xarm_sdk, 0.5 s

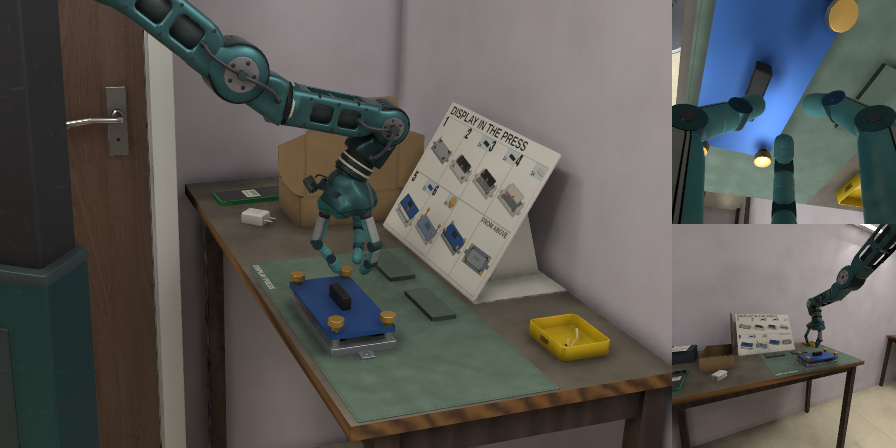R 345 -369 105, 5 -9 -100, 48 -87 10, 37, tips 0 -27 152, 23 13 153, -23 13 152. Base. Camera -1162 -755 731, 91 25 -34, 27 -96 2
arm.set_servo_cartesian([344.7, -369.0, 105.4, 174.3, 0.0, 29.2])
arm.set_gripper_position(211)
arm.move_thumb(0.0, -26.7, 152.1)
arm.move_index(22.8, 13.2, 152.5)
arm.move_middle(-23.2, 13.4, 152.3)
base.move(0.0, 0.0, 0.0)

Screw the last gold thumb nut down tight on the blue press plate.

arm.set_servo_cartesian([311.6, -386.9, 110.6, 176.2, 4.2, 83.6])
arm.set_gripper_position(210)
arm.move_thumb(0.0, -26.1, 152.1)
arm.move_index(23.1, 13.4, 152.6)
arm.move_middle(-23.3, 13.3, 152.3)
